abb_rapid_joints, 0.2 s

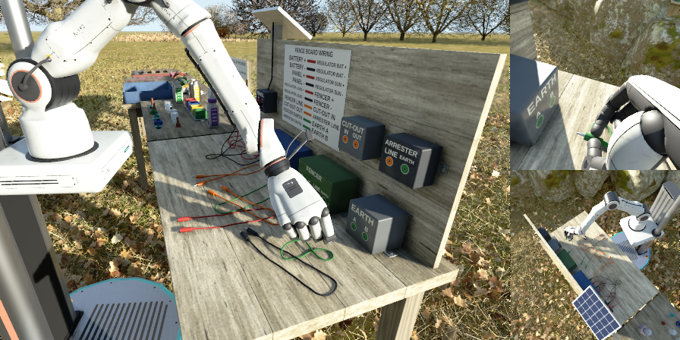R joints 11 47 102 89 -27 -7, 729 -194 28, 38 13 -92, 22 -97 -4, 0, tips 24 53 154, 27 77 157, 9 65 87, -14 62 78, -32 61 71. Torso joints 591. Base. Camera 520 -806 495, 6 91 -42, 100 -7 0
MoveAbsJ [10.9,46.6,102.0,89.1,-27.1,-7.3], vmax, fine, tool0;
g_MoveTo 0.0;
Set_thumb [24.3,52.5,154.4];
Set_index [26.8,77.5,156.7];
Set_middle [9.2,64.8,87.0];
Set_ring [-14.5,62.2,77.6];
Set_little [-31.9,60.6,70.8];
Set_torso [590.7];
Set_base [0.0,0.0,0.0];

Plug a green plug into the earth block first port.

MoveAbsJ [10.8,46.7,101.9,89.2,-27.2,-7.4], vmax, fine, tool0;
Set_thumb [25.6,63.6,149.4];
Set_index [28.7,66.5,150.6];
Set_middle [9.2,64.8,88.0];
Set_ring [-14.5,62.2,78.6];
Set_little [-30.9,59.6,71.8];
Set_base [0.1,0.0,0.0];
